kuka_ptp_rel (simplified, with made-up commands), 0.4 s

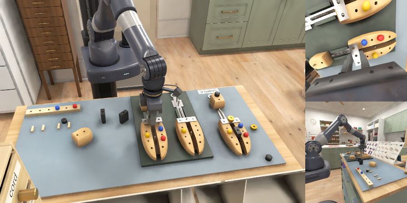R joints -8 51 61 0 68 -72, 618 79 90, -1 -1 -100, 99 -16 0, 24. Torso joints 541. Base. Camera 1285 -153 766, -72 25 -64, 32 95 1

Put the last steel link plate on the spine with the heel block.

PTP_REL {A1 -0.09, A2 1.09, A3 1.23, A4 -0.28, A5 -2.68, A6 0.20}
GRIP(17.7)
